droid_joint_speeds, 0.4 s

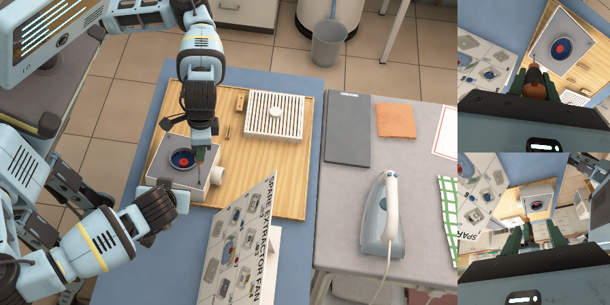R joints -42 119 78 108 138 -69 -54, 444 -186 301, -8 67 -74, -99 -11 1, 50. L joints 129 12 -94 90 -75 89 -86, 470 1 228, -1 0 -100, -29 96 0, 33. Torso joints 433. Base. Camera 686 -894 1434, -9 60 -80, 98 21 4

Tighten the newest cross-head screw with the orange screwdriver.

[0.00, 0.00, -0.01, 0.00, 0.00, 0.01, -0.01, 0.54, 0.13, 0.00, -0.18, 0.02, 0.13, -0.15, 2.20, 1.00, 0.002, 0.000, 0.000, 0.000]
